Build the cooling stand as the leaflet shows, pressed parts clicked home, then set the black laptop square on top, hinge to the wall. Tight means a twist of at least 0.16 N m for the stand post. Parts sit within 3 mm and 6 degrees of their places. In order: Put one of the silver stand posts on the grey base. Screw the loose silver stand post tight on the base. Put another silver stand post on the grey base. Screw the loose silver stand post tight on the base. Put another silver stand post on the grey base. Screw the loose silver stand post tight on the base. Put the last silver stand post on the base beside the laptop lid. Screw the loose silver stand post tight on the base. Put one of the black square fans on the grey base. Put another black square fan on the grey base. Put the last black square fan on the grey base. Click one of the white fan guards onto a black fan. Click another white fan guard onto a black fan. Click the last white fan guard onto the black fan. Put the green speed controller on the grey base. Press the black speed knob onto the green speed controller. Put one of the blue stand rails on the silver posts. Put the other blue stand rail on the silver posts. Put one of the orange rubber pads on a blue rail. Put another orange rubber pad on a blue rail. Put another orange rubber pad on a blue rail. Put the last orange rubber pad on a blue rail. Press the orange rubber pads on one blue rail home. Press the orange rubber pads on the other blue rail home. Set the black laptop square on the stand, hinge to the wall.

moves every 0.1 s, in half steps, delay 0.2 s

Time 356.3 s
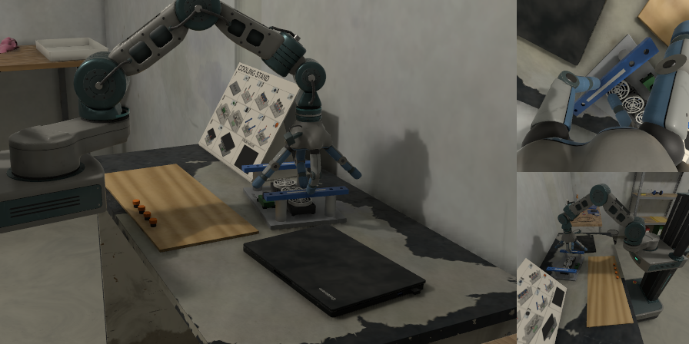C519 R529638634502600497474503596038t500471657i624500638m500528657r376500638e465535631

R502472501t500503500
R500490500
hold
hold
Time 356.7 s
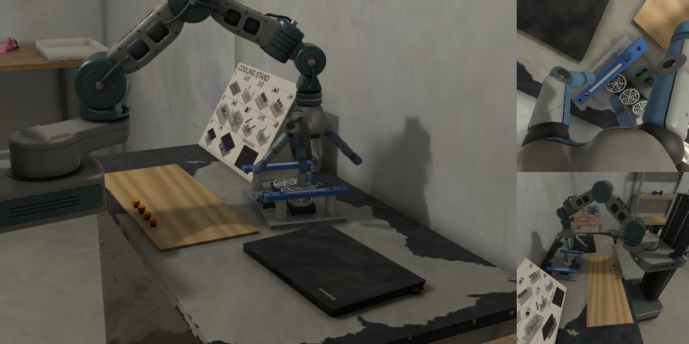C519 R529630634502600498474503596043t500469658i624500638m500530657r376500638e463533631

R483500501500504500500
R466500500500508500500
R462498500500508500500
R471498499500506500500
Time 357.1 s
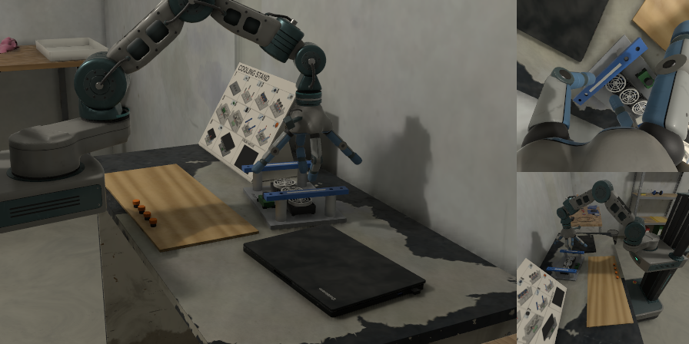C519 R526630635502600498476503597042t500469658i624500638m500531657r376500638e461531631

R484500499
R494500500499502502500
hold
hold
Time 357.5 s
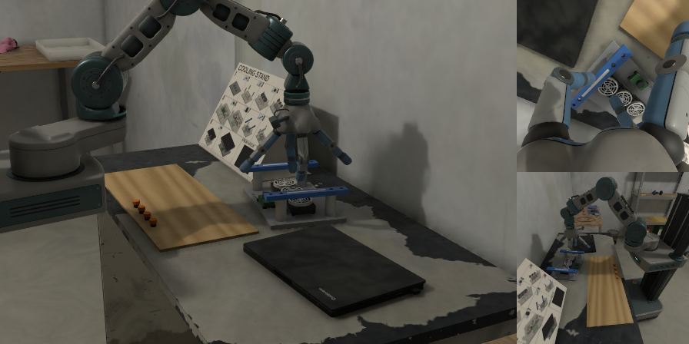C519 R521630634502600498479503598042t500469658i624500638m500531657r376500638e458529632

hold
Rt500497501i499500501m500503501r501500501
Rt500482505i492500507m500518505r508500507
Rt500463505i481500514m500541506r519500514
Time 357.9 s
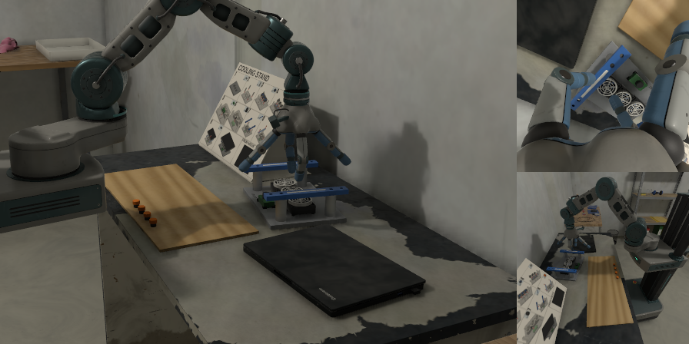C519 R521630634501600497480503598043t500469658i624500638m500531657r376500638e458529632

Rt500451500i474500516m500554500r526500516
Rt500457495i477500513m500547495r524500513
Rt500472494
hold
